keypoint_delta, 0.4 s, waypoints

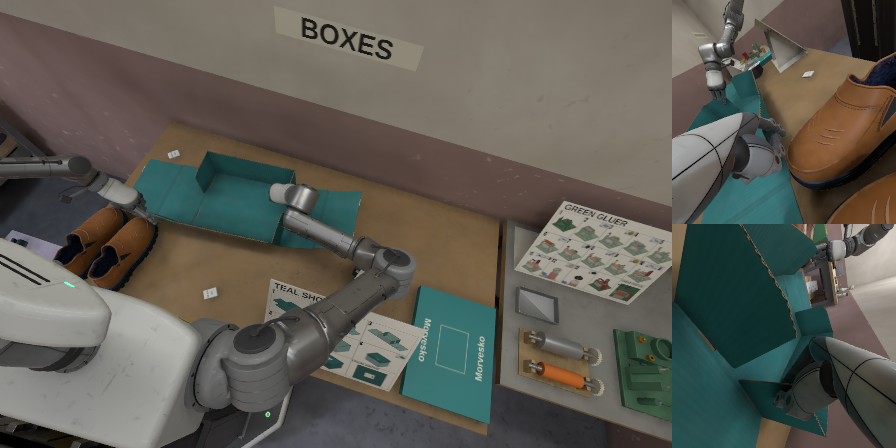R -94 975 600, 19 81 55, -98 10 19, 0, tips 17 42 134, 18 54 135, 7 48 68, -11 47 60. L -599 994 512, 1 100 0, -98 1 22, 0, tips 27 -86 101, 32 -118 131, 6 -44 73, -10 -40 64. Base. Camera 1062, 8 89 45, 100 -9 0

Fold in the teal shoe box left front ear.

R501506502500501498500501497t503530486i506471484m500499500r500499500 L531501576498500502498500499t500500500i500500500m500500497r500500500 B500500500
